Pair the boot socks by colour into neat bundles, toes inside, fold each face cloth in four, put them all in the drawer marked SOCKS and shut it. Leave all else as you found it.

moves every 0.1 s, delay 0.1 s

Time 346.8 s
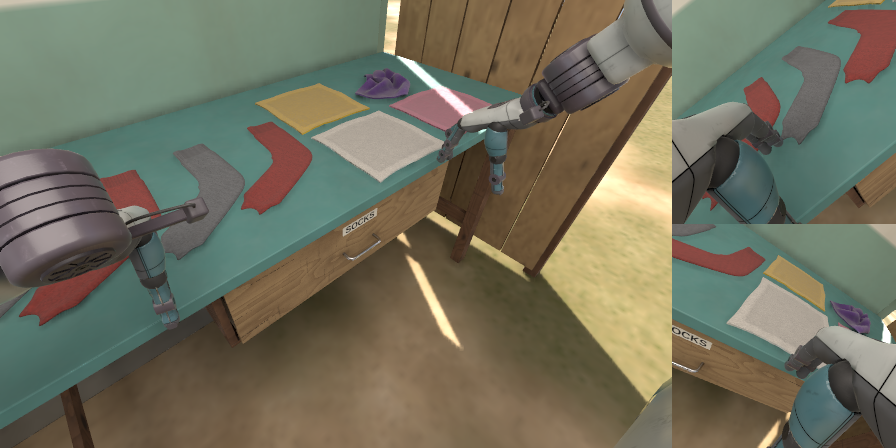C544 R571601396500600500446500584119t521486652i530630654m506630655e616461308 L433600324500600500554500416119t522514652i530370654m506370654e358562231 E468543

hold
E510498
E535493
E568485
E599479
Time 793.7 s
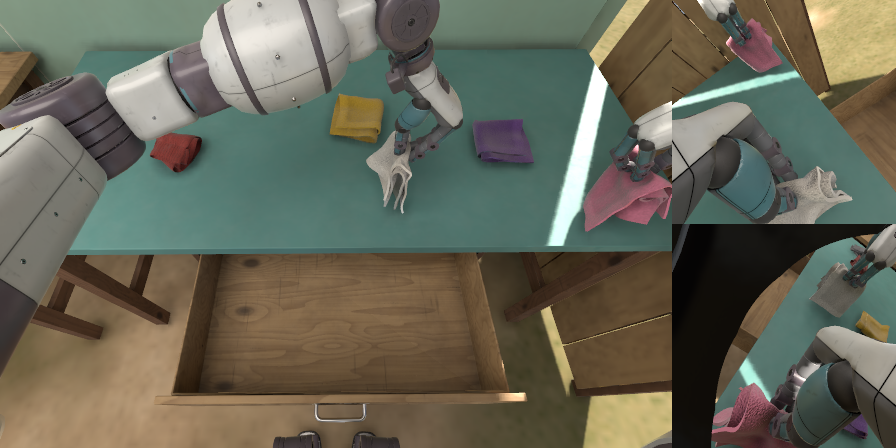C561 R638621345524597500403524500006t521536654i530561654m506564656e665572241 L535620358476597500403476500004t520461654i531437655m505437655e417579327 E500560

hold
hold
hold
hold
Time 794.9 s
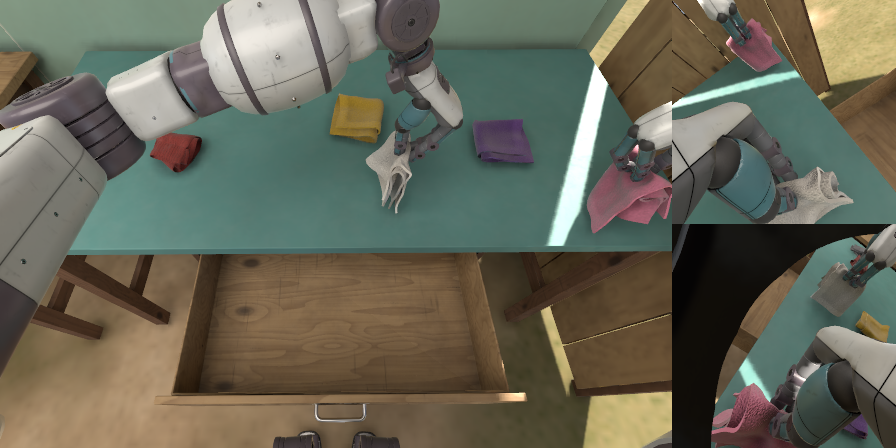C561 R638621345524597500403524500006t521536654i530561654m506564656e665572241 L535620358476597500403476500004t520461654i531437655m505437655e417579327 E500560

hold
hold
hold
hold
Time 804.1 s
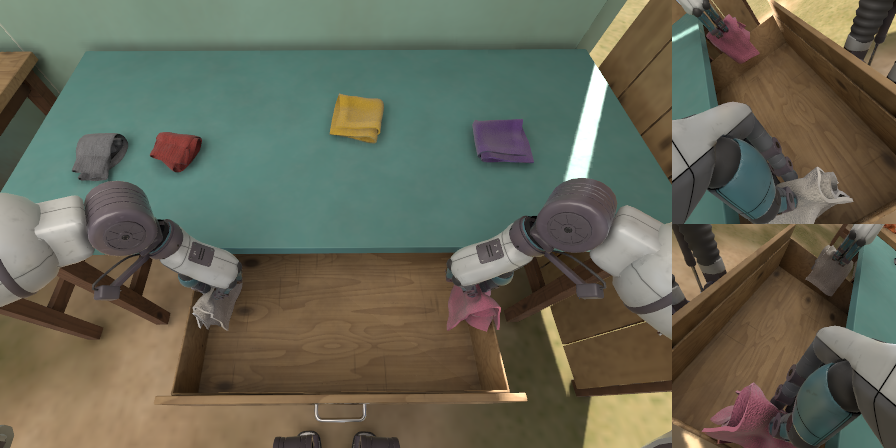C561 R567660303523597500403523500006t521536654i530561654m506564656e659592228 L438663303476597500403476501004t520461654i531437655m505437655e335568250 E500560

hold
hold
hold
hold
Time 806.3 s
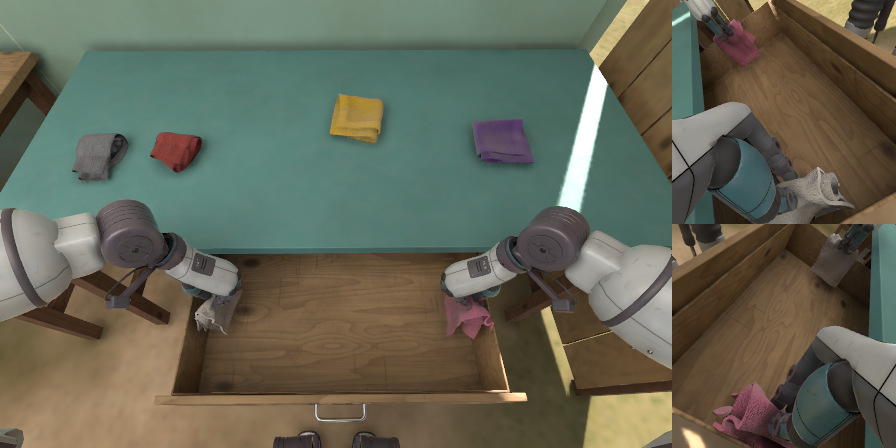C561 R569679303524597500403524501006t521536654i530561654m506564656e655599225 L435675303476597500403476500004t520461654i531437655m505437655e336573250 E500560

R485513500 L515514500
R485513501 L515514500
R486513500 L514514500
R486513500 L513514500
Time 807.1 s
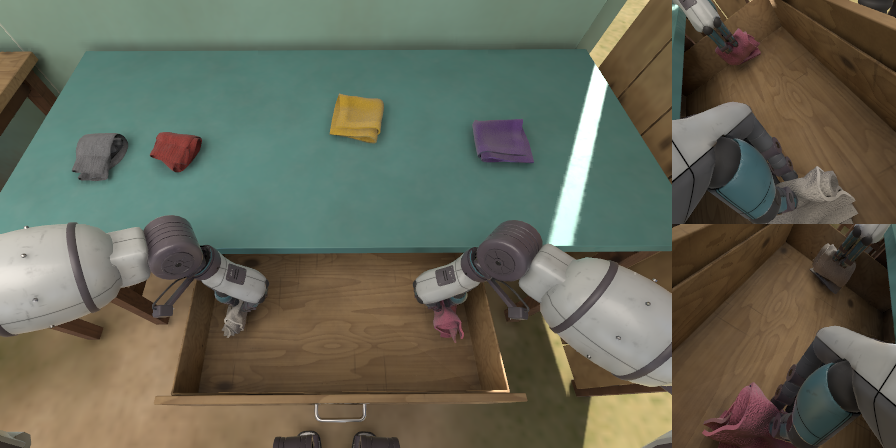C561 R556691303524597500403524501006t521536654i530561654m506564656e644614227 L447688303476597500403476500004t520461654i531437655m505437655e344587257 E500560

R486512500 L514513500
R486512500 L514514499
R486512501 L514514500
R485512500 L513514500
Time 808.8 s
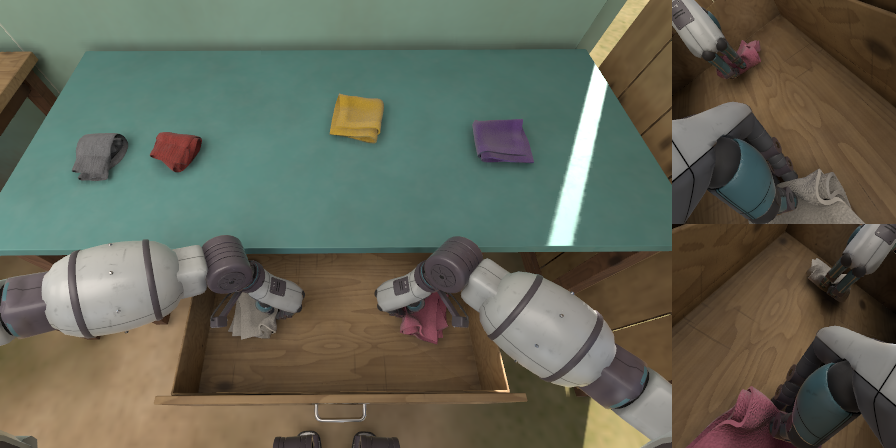C561 R539705303524597500403524501006t521537654i531561654m506564656e630628229 L463704303476597500403476500004t520460654i531436655m506436655e356602263 E500560

R496500500t501501498i499517502m499513500 L504500500t502501499i499487501m500487500
R497500500t500491499i499526501m500527501 L503500500t502512500i500476500m500481500
R497499500t500488500i500524500m500523500 L503500500t502515500i500478499m501477500
R497499500t500488501i500520499m500515498 L504500500t500514500i500483499
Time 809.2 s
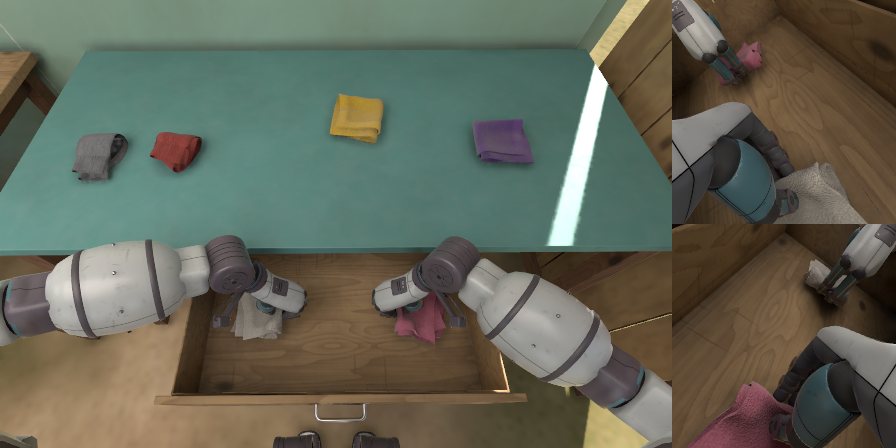C561 R537705303524597500403524501034t521531653i530583656m506587656e629629230 L465704303476597500403476500032t522469654i530416655m506418655e357603264 E500560

R497500500t500495500i500507499m500504498 L504500500t500506500i500494500
R497500500m500500499 L504500500t500501500i500499500m500498500
R497500500 L503500500
R497500500i500499500 L503499500
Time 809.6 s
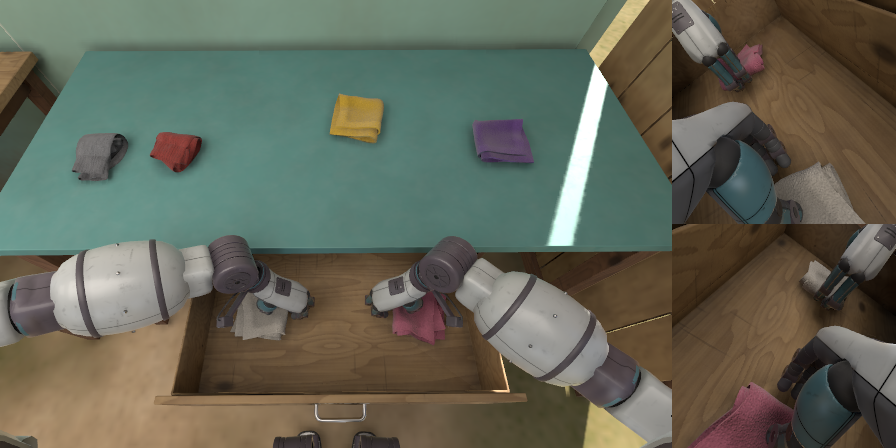C561 R536705303524597500403524501044t521526653i530590655m506590654e628629230 L466704303477597500403477500044t521474653i530410655m506410655e358604264 E500560

R496500500 L503499500
R496500500 L503500500
R497500500 L503500500
R497500500 L503500500
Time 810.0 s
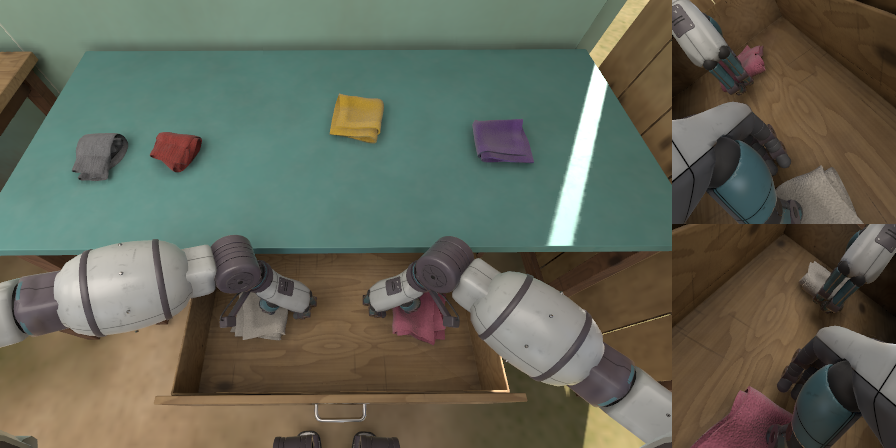C561 R535705303524597500403524501044t521526653i530590655m506590654e627630230 L468704303477597500403477500044t522474653i530410655m506410655e359604265 E500560

hold
hold
hold
R499496501 L501497499
R498493500 L502493499
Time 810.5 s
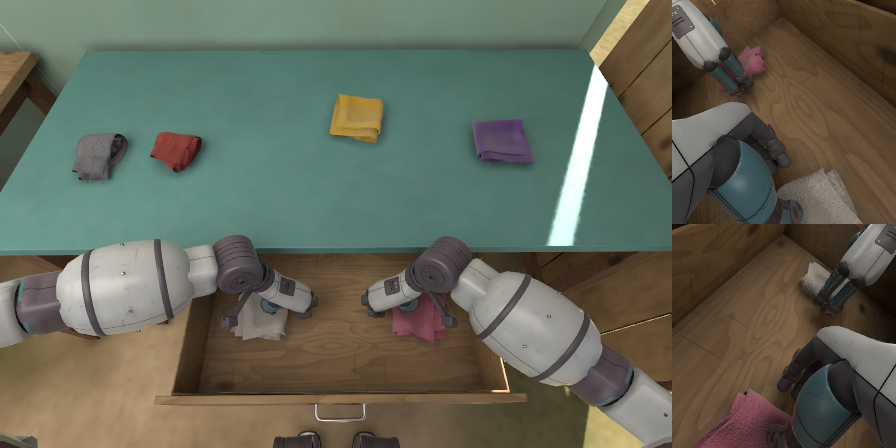C561 R534705303524597500403524501044t521526653i530590655m506590654e627630231 L468704303476597500403476500044t522474653i530410655m506410655e359605265 E500560

R497488500 L502488500
R497485500 L503485500
R498483500 L503483500
R499484499 L501483500
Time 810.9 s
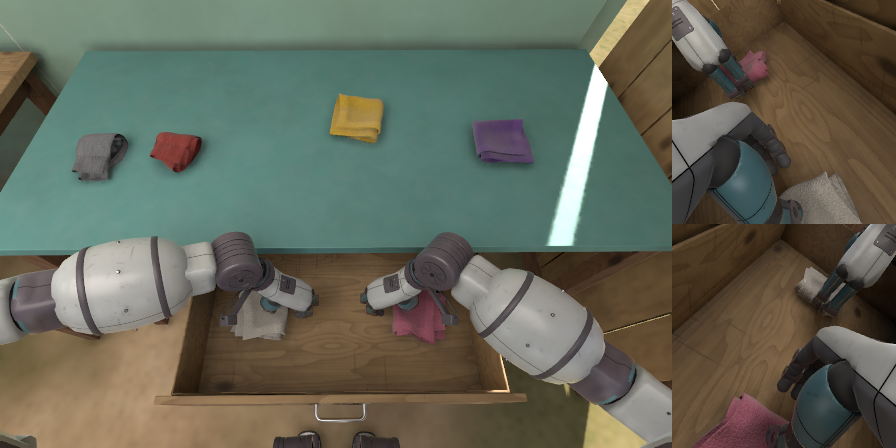C561 R533700304524597500403524501044t521526653i530590655m506590654e627630231 L469699303477597500403477500044t522474653i530410655m506410655e358604265 E500560

R499483500 L500483501
R500483500 L500483501
R500483500 L501483500e496492505
R500483500 L500483500
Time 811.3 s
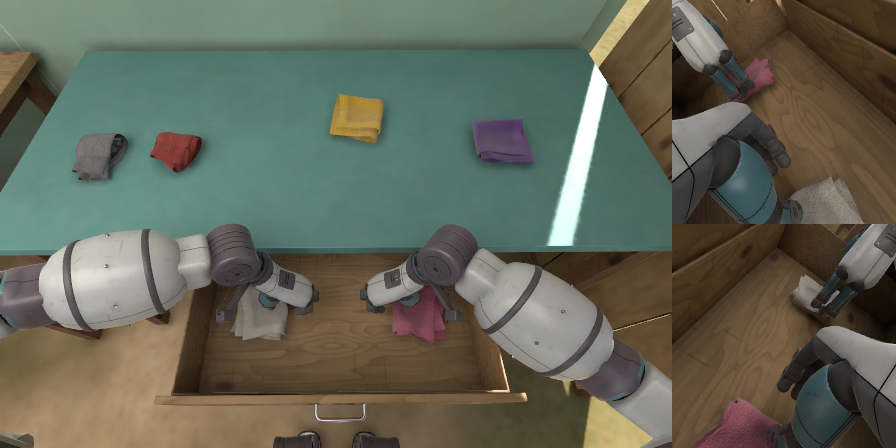C561 R533692303524597500403524501044t521526653i530590655m506590654e629628233 L470691303477597500403477500044t522474653i530410655m506410655e357600266 E500560

R500485500 L500485500
R500487501 L500487500
R500491500 L500491500
R500494500 L500494500
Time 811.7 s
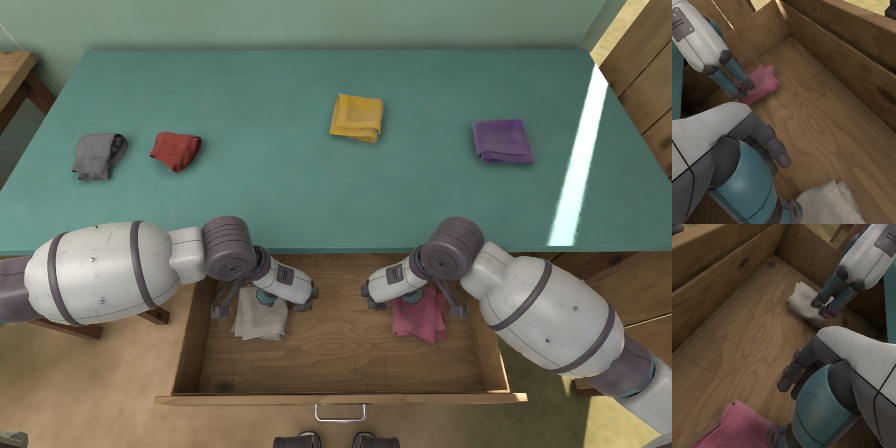C561 R533686303524597500403524501044t521526653i530590655m506590654e630627234 L470685303477597500403477500044t522474653i530410655m506410655e355598267 E500560

R500497500 L500497500
hold
hold
hold
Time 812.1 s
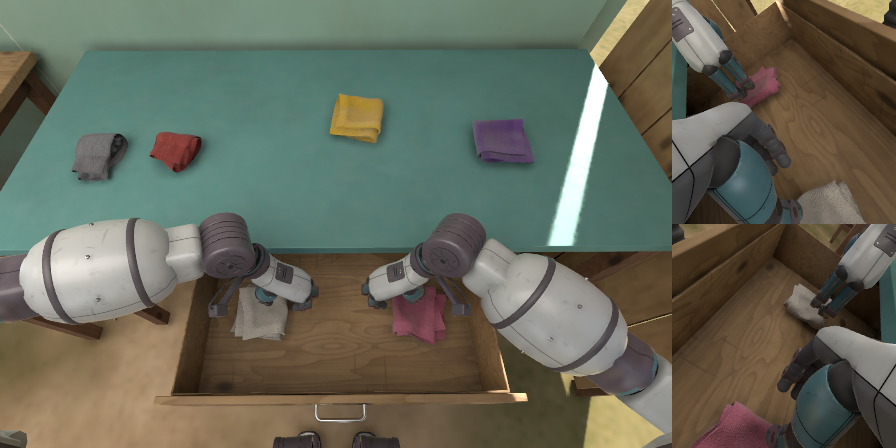C561 R533685303524597500403524501044t521526653i530590655m506590654e630627234 L470684303477597500403477500044t522474653i530410655m506410655e355597267 E500560

R500505500 L500505500
R500510500 L500510500
R501516500 L500516500
R501519500 L499519500
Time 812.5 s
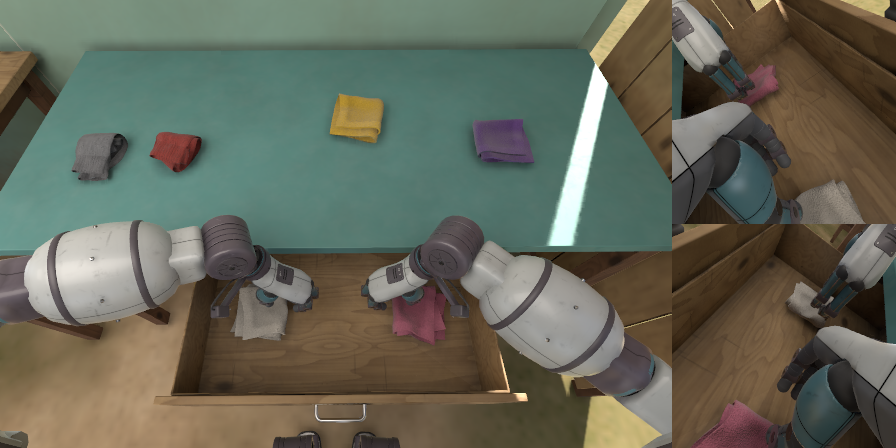C561 R533688303524597500403524501044t521526653i530590655m506590654e630627234 L470688303477597500403477500044t522474653i530410655m506410655e356599267 E500560

R502521500 L498521499
R503520500500499500500 L499520500
R503520500e496503495 L498520500
R503520500e496503494 L498520500
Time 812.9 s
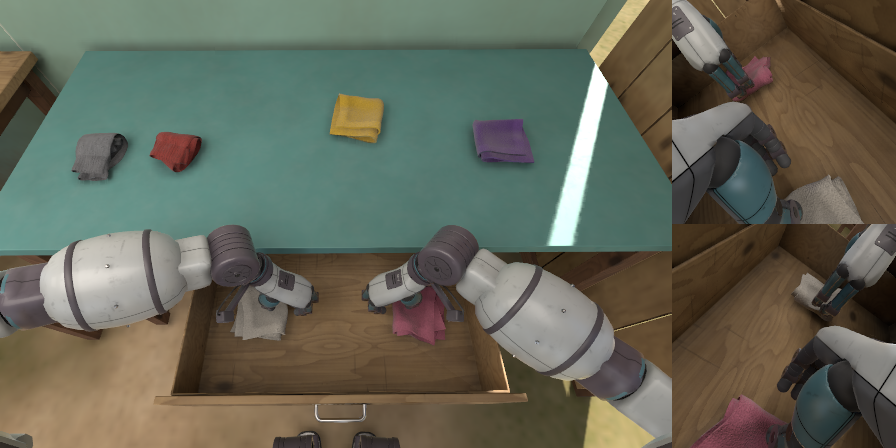C561 R534697303524597500403524500044t521526653i530590655m506590654e628629232 L469696303476597500403476500044t522474653i530410655m506410655e358602266 E500560

R506520500e498502494 L495520500
R509519500500500501500 L492519500
R512513500 L488514500
R514506500500500500500 L486507500
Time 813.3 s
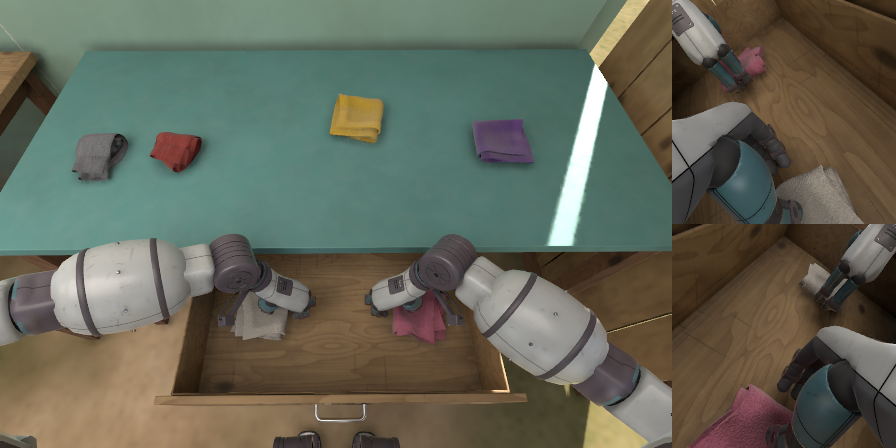C561 R537705303523597500403523500044t521526653i530590655m506590654e629629230 L466704303476597500403476500044t522474653i530410655m506410655e358603264 E500560

R517502500 L482502500
R518501500 L481500500
R518500500 L481500500
R517500500 L483501500
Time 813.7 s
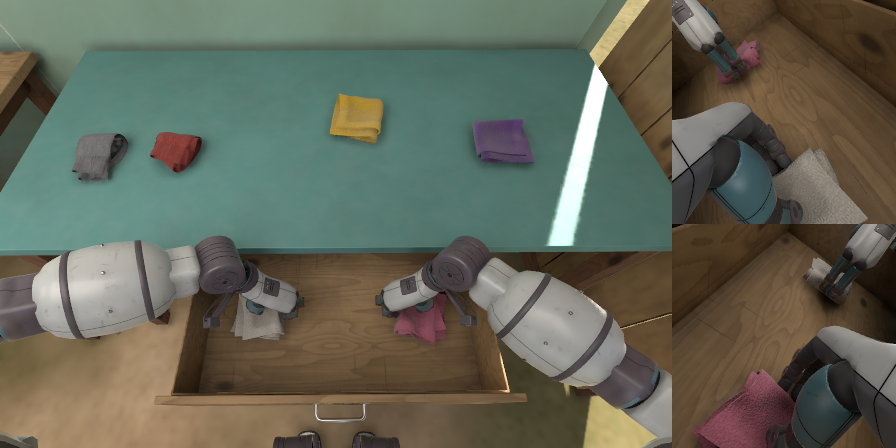C561 R545706304524597500403524500044t521526653i530590655m506590654e633625228 L458705303477597500403477500044t522474653i530410655m506410655e354599261 E500560

R513500500 L486500500500500501500
R509500500 L491500500
L495500500
hold
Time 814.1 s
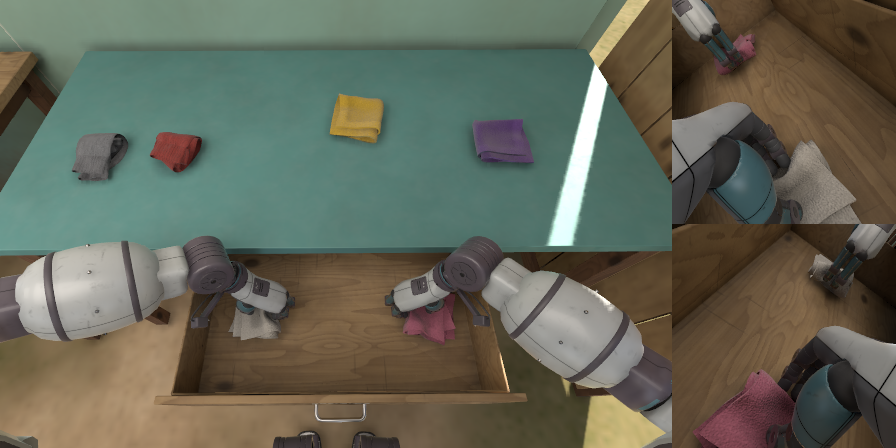C561 R549706303524597500403524500044t521526653i530590655m506590654e636623228 L454705303476597500403476500044t522474653i530410655m506410655e351597260 E500560

R500500500
hold
R499499500t500501500i500498500m500498500 L501499500t500497500i500501500m500502500
R496494501t500504500i500496500m500496500 L504494500t500498500i499500500m500501500
R492486501m500499500 L507486500t500494499i500503499m500502499
R487475500t500500501i500498500m500499500 L512474500t500499500i500501500m500501500e499493507
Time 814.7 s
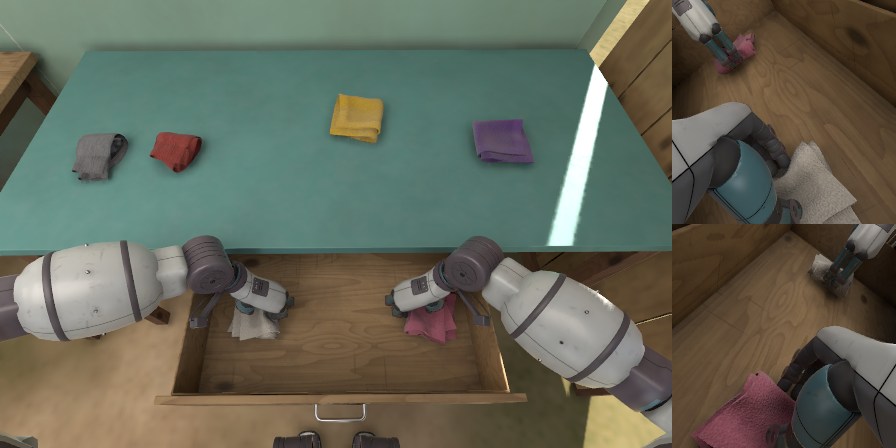C561 R548705303524597500403524500041t521527653i530588655m506588654e636623228 L454704303476597500403476500041t522472653i530411655m506411655e351597260 E500560

R485466499t500501500m500499500 L516465500t500499500
R487461500t501505499i500495499m500497499 L515461500t500494499i500503500m500502500
R492460500t500502500i500499500m500499500 L512462499t500499500i500501500m500501500
R495458500t500503500i500497500m500499500 L508460500499500499500t500499500
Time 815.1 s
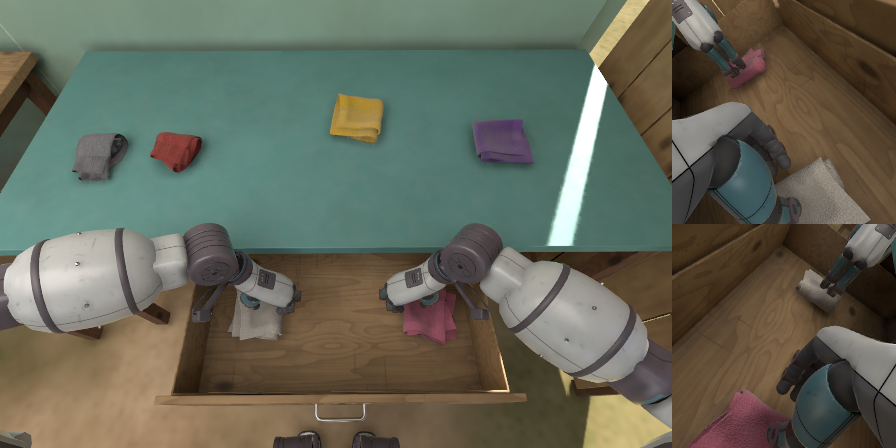C561 R542689304524597500403524500034t522531653i530584654m506586654e637621232 L460688303476597500403476500034t522468653i530413654m506413654e351593263 E500560

R497458500t500499500i500503500 L507460500t500495499i500504499m500503499
R499458500t500499500i500502500e505494509 L507460500t500502500i500500501m500501500
R500458501 L508460502i500501500
R502457503 L509459504
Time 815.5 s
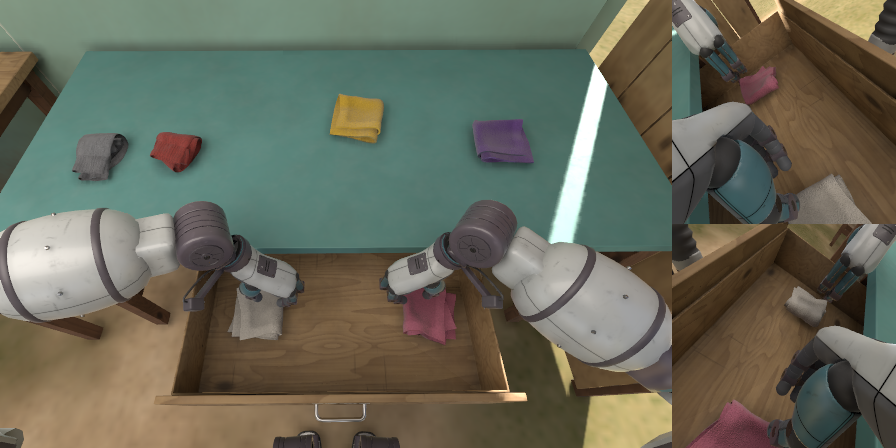C561 R541673304524597500403524500034t521531653i530585654m506586654e639619235 L463673303477597500403477500030t522466652i530415654m506415654e349590265 E500560

R505455508 L510457508e503488517
R507455512 L511454512
R509455515 L512454515
R511457518 L513457518
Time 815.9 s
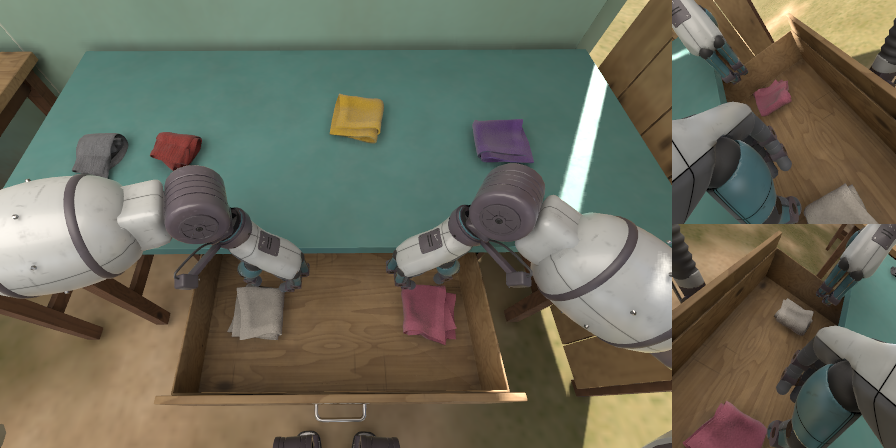C561 R543654307524597500403524500035t521531653i530585655m506585654e641614242 L468654306477597500403477500035t522470653i530415654m506414654e350585271 E500560

R512460519 L513460521
R513467521 L513466522
R514474522 L515473522500501501500
R514482522 L515482523
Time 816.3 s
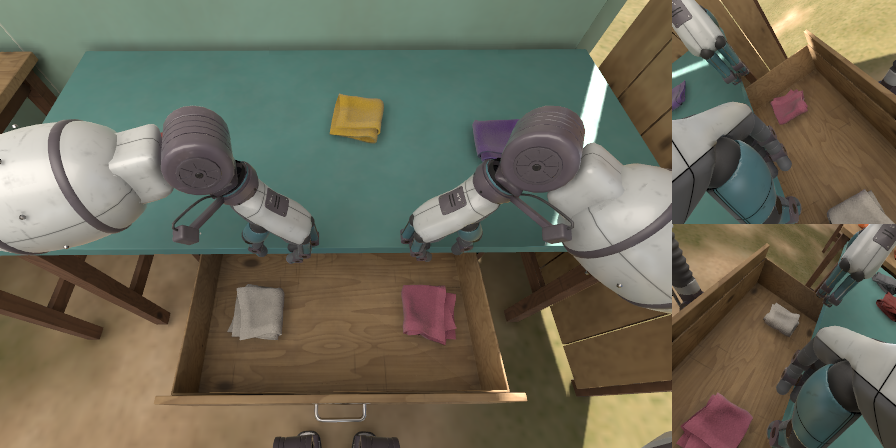C561 R549636316524597500403524500035t521531653i530585655m506585654e644607252 L474636316477597500403477500035t522470653i530415654m506414654e356582284 E500560

R514489521e499497509 L516490524
R514494522 L517494526501501500500
R514495524 L518495528502502500500e520500524
R516495526 L520495531502502500500e522499525
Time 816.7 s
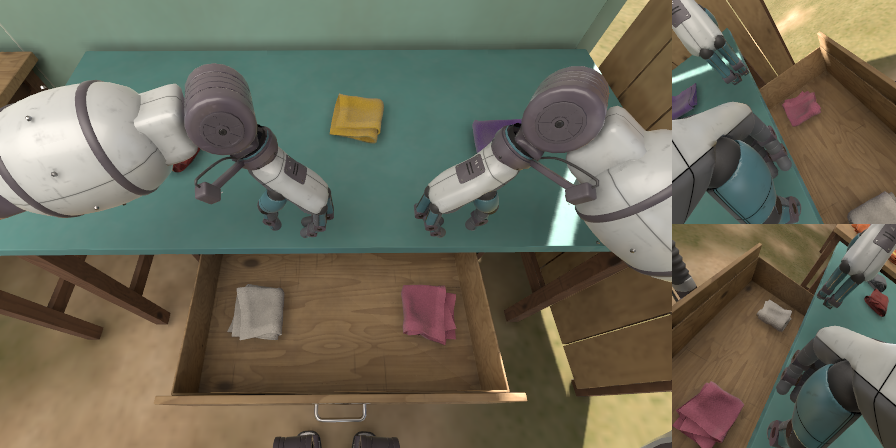C561 R555631325524597499403524500035t521531653i530585655m506585654e643606256 L481631326476597501403476502035t522470653i530415654m506414654e365582294 E500560

R517496528 L521496533501502500500
R518496529501500499500 L522496535502502500500
R518497530 L522498536502502500500
R518497531 L522497538502502500500
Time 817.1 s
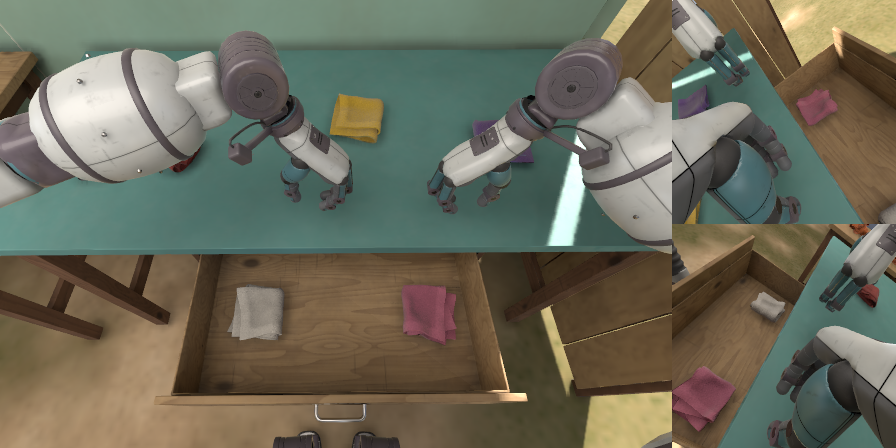C561 R562630337524597500403524500035t521531653i530585655m506585654e642604261 L490630341476597503403476504035t522470653i530415654m506414654e376583304 E500560

R518497532 L523497539502502500500
R518497532 L523497540502502500500
R519497533 L523497541502502500500
R519498533 L523498541502502500500e531493522
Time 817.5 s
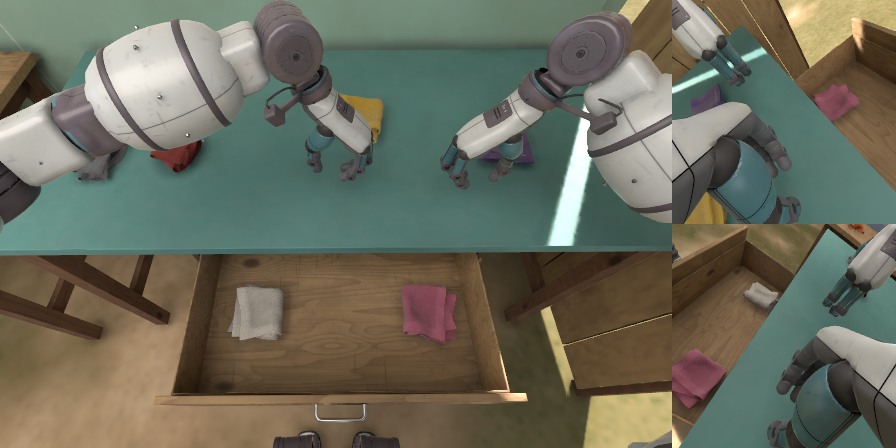C561 R570628351524597500403524500035t521531653i530585655m506585654e640602268 L499628358476597506403475507035t522470653i530415654m506414654e389583314 E500560

R518499533500501499500 L522499541
R516498533 L521499541502502500500
R515498533501500499500 L520499541503502500500
R515499532 L519499540
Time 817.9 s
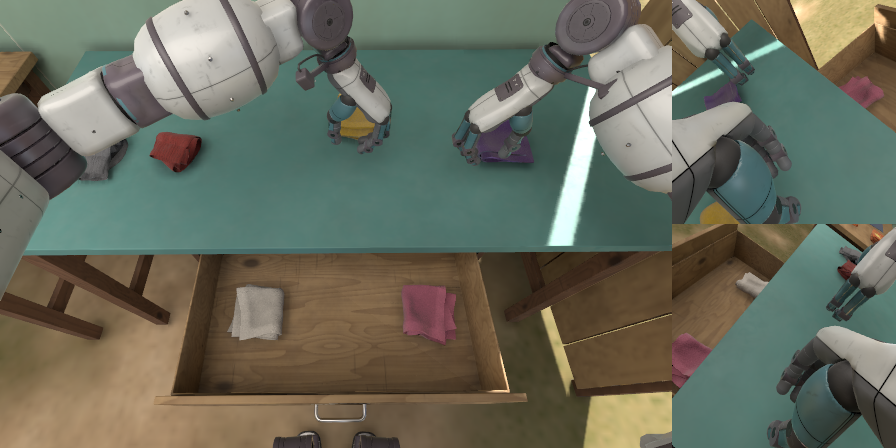C561 R576628363525597499403525501035t521531653i530585655m506585654e638600274 L508628373476597507404475509035t522470653i530415654m506414654e400580320 E500560

R514500531 L518500538502501500500
R512502531 L517502537
R512504531 L517505537502501500500
R511509531 L516510537e533493511
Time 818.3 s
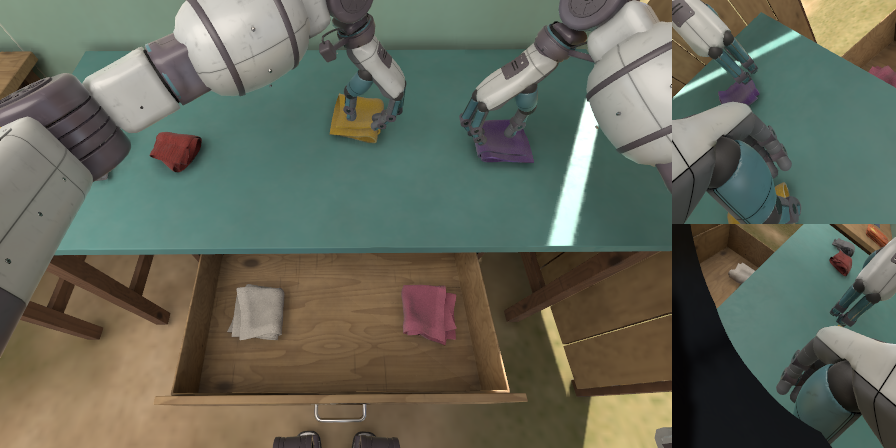C561 R582628377525597499403525500035t521531653i530585655m506585654e634598283 L516628390476597509404475510035t522470653i530415654m506414654e414578327 E500560

R511512531 L515513538
R510516531 L514515538501500500500
R509518531 L513518536
R507517528 L511517533
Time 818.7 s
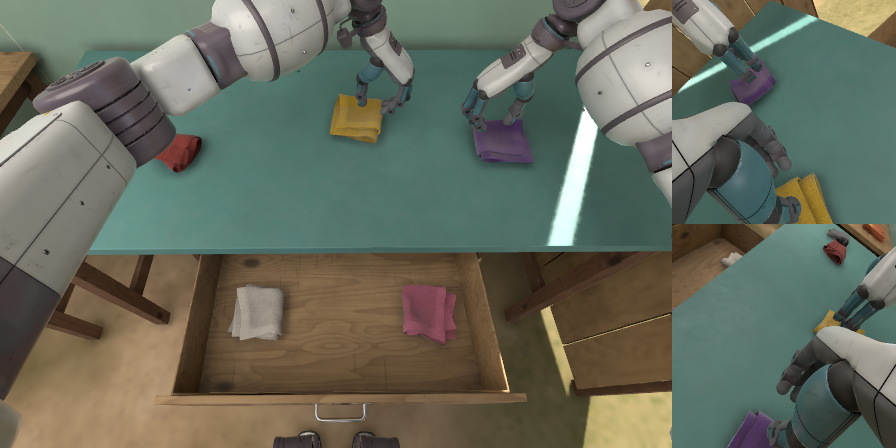C561 R587634392525597499403525500035t521531653i530585655m506585654e626596293 L523634408475596509404475511035t522470653i530415654m506414654e435576332 E500560

R506514524 L509515528
R504510517 L507511520
R503506511 L504507513
R501503505 L502503507
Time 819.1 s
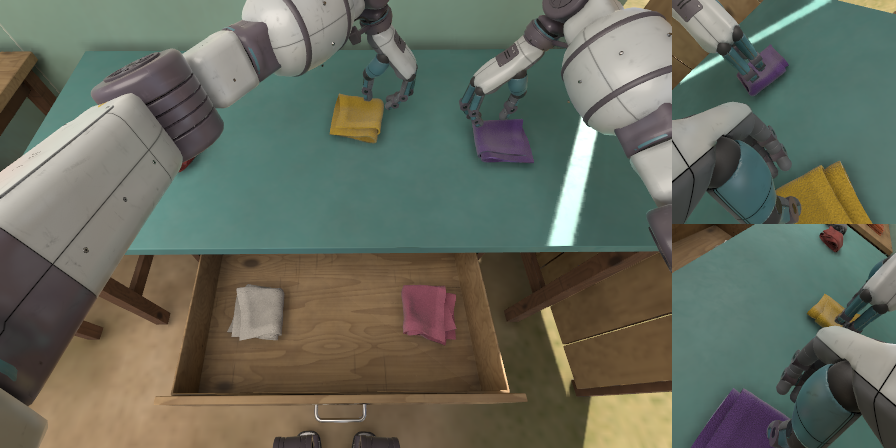C561 R590640401525597499403525500035t521531653i530585655m506585654e621595298 L527640418476597509404475511035t522470653i530415654m506414654e447574333 E500560

hold
hold
hold
R500502499501500500500 L500503500
